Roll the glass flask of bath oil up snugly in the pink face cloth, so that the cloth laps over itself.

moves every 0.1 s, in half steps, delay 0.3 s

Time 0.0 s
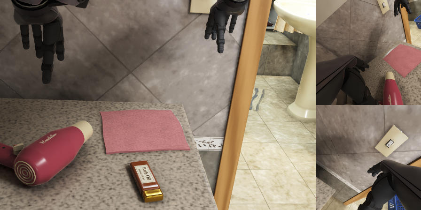C527 R544579508500600500490500599096t515488623i526605624m505606625r484606622l460602603e594498424 L455572424500600500510500401096t515512623i526395624m505394625r484394622l460398603e463495323

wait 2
B500500498
B500501496
B500502494
B500502492
B500502490
B501502489
B501503487
B501503486
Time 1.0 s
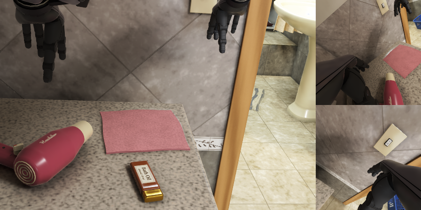C527 R547579509500600500492500600096t515488623i526605624m505606625r484606622l460602603e595498423 L456572426500600500508500400096t515512623i526395624m505394625r484394622l460398603e462495326

B500503485
B500503484
B500504483
B501504482
B501504482
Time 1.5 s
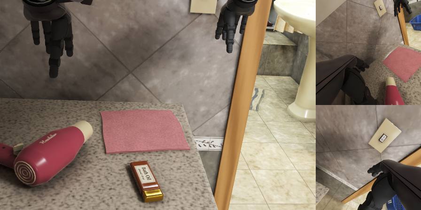C527 R552579510500600500496500600096t515488623i526605624m505606625r484606622l460602603e597498423 L458572431500600500504500400096t515512623i526395624m505394625r484394622l460398603e459495331

B501504481
B500504481
B500504482
B500504483
B501504484
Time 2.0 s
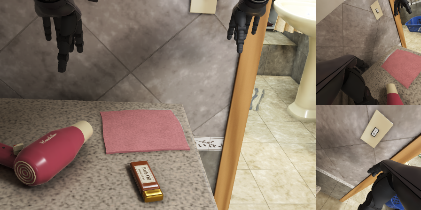C527 R561579511500600500503500600096t515488623i526605624m505606625r484606622l460602603e599498421 L461572440500600500497500400096t515512623i526395624m505394625r484394622l460398603e455495340

B501504484
B501503485
B500503487
B500502488
B500502490
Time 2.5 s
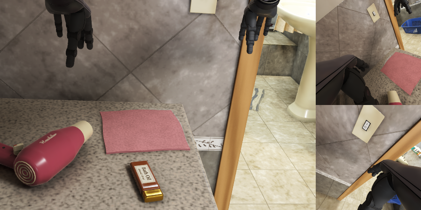C527 R568579512500600500509500600096t515488623i526605624m505606625r484606622l460602603e601498419 L464572446500600500491500400096t515512623i526395624m505394625r484394622l460398603e453495347

B500502492
B500502493
B500501495
hold
hold
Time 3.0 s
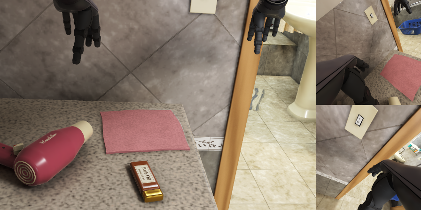C527 R573579512500600500512500599096t515488623i526605624m505606625r484606622l460602603e602498418 L467572450500600500487500401096t515512623i526395624m505394625r484394622l460398603e452495351

hold
hold
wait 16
R500508500e500508500 L500508500e500508500
R500522500e500522500 L500522500e500522500
R500540500e501534501 L500538500e501538499
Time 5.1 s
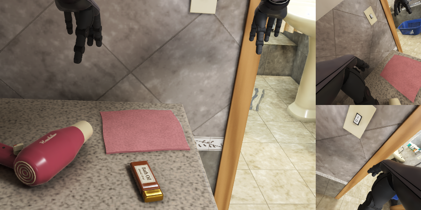C527 R574579512500600500513500599096t515488623i526605624m505606625r484606622l460602603e602498418 L467572451500600500487500401096t515512623i526395624m505394625r484394622l460398603e451495352

R500552500e504536510 L500552500e506550500
R501554501e504530516 L500556500e510554499
R501548501e502536509 L500550500e506550500
R500542500e500542500 L501542501e500542500
R497542500e500542500 L500540500e500542500
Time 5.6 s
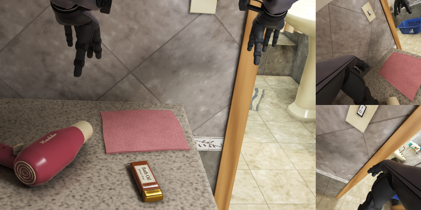C527 R574590512500600500513500599096t515488623i526605624m505606625r484606622l460602603e603505420 L467582451500600500487500401096t515512623i526395624m505394625r484394622l460398603e453505351

R500542500e500542500 L500542500e500542500
R501536501e499548493 L500538500e494538500
R500526500e495556483 L500524500e487526501
hold
hold
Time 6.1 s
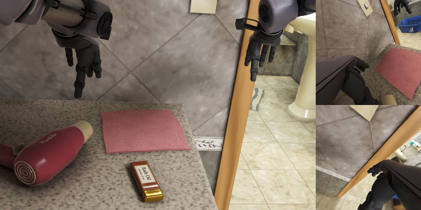C527 R574600512500600500513500599096t515488623i526605624m505606625r484606622l460602603e603516420 L467593451500600500487500401096t515512623i526395624m505394625r484394622l460398603e453516351

L500500500
hold
hold
hold
Lm500513500r500505501
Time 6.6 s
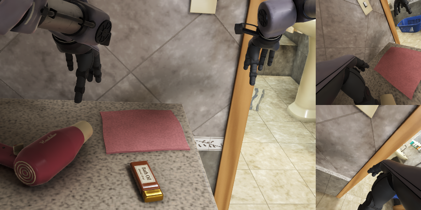C527 R574602512500600500513500599096t515488623i526605624m505606625r484606622l460602603e602521418 L467594451500600500487500401096t515512623i526395624m505394625r484394622l460398603e451518352

Lm500539491r502528499l503515506
Lm500556468r505559477l510545501
Li500501500m500545454r504557451l512562476
Lm500521461r502532448l508544453
Lm500505480l503517461
Li500499500r500500491l500501482
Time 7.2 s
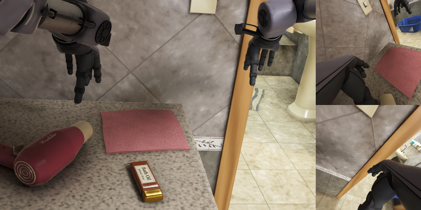C527 R574602512500600500513500599096t515488623i526605624m505606625r484606622l460602603e603520418 L467594451500600500487500401082t515512623i526395624m505435614r487428618l465418610e451518352

Lr500500498l500501494
L507502493500504500500t500497501i499507501r500500499l500500496
L525508474500516500500t500494501i499511501l500499497
L543514455500528500500t500491501i499512500
L553518446500536500500t500490501i499510498
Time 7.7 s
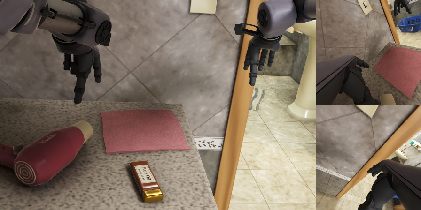C527 R574602512500600500513500599096t515488623i526605624m505606625r484606622l460602603e603520418 L467594451500600500486500401072t515512623i526395625m505456575r489460567l473464562e451518351

L556520443500538500500t500490499i499510493
L556520443499538499500t500490494
L556518443499536499500t500489489i500504493
L555518444499538499500t500495493i500503494
L552518447499538499500t500496494
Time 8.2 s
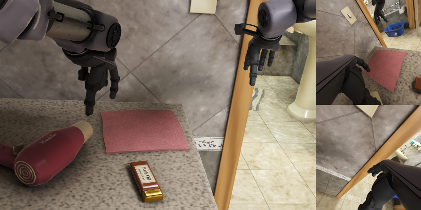C527 R574602512500600500513500599096t515488623i526605624m505606625r484606622l460602603e602520418 L479598439499600501461500408047t515498624i524415621m505456575r489460566l473462560e455518343

L546518453499538499500t500497500i500504499m500500499r500500499l500500499
L546518455499536499500t500500499i500500499r500500499l500500499
L550526448499536499500t500500498r500500501l500501500
L553532446499532499500r500500501l500500501
L546538453499530499500m500500501
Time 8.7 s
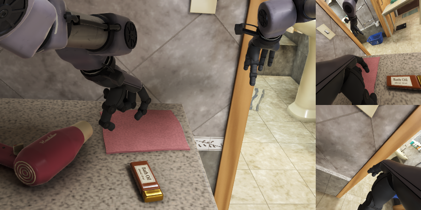C527 R574602512500600500513500599096t515488623i526605624m505606625r484606622l460602603e602520418 L491603427499600500435500424035t515488614i524420614m505456574r489460566l473462560e460520338

L534534466499526499500
L518520484500516500500
hold
hold
hold
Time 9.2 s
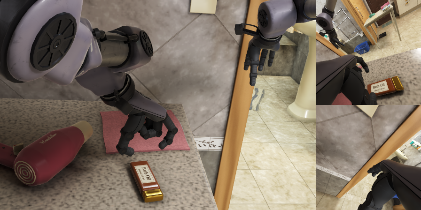C527 R574602512500600500513500599096t515488623i526605624m505606625r484606622l460602603e602520418 L503611415500600500416500446035t516488612i524419613m505456575r489460567l473462560e473526333

L503526500499504499500
L506552500500506500500
L508564500500506500500
L507564499500504500500
L503554500
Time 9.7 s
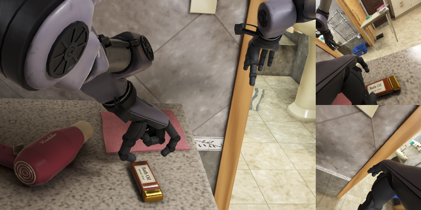C527 R574602512500600500513500599096t515488623i526605624m505606625r484606622l460602603e602520418 L504615414500600500414500448035t516488612i524419613m505456575r489460567l473462560e473527333

L503542500
L500524500
hold
L501508499i500500501
hold
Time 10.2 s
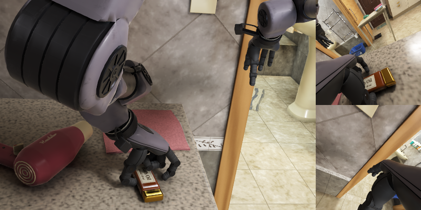C527 R574602512500600500513500599096t515488623i526605624m505606625r484606622l460602603e602520418 L505628415500600500413500450035t516488612i524419613m505456575r489460567l473462560e482534339

L501508499500500500500t500497498i500503498
Lt500494497i500506497
hold
Lt500501501i500505499
Li500505500
Li500505500
Li499505500
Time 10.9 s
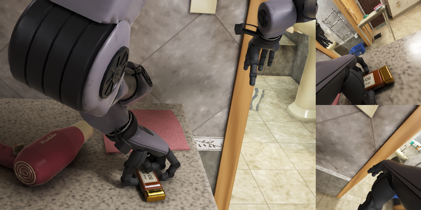C527 R574602512500600500513500599096t515488623i526605624m505606625r484606622l460602603e603521418 L505629415500600500413500451028t516483609i524424609m505456575r489460567l473462560e482535339

Li499505500
Li499505500
Lt500498500i500502499m500500499r500500499l500500499
Lt500491498i499507496m500500497r500500497l500500498
Lt501484496i499512493l500500497
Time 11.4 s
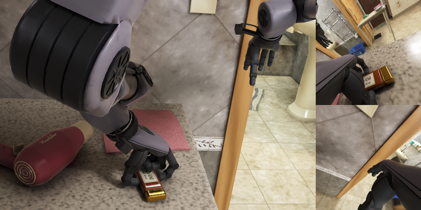C527 R574602512500600500513500599096t515488623i526605624m505606625r484606622l460602603e602520418 L505629415500600500413500451025t516484609i523432610m505456575r489460567l473462560e482535339

Lt501483496i499514493m500500497r500500497
Lt502482495i499517493m500500497r500500497l500500498
Lm500500497r500500497l500500498
Lm500500497r500500497l500500498
Li499518492m500500497r500500497l500500498
